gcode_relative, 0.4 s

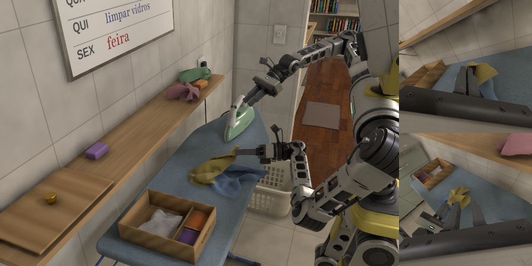R 444 -184 1136, 59 59 -56, 73 -69 4, 22. L 445 -49 991, 96 26 -5, 18 -80 -58, 2. Base. Camera 236 941 1653, 30 -81 -50, -94 -33 -2

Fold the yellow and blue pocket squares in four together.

T1 G91 G1 X-9.8 Y-1.0 Z0.9 A0.6 B1.9 C-0.1 S21.8
T2 G91 G1 X0.0 Y0.0 Z0.0 A0.0 B0.0 C0.0 S3.4
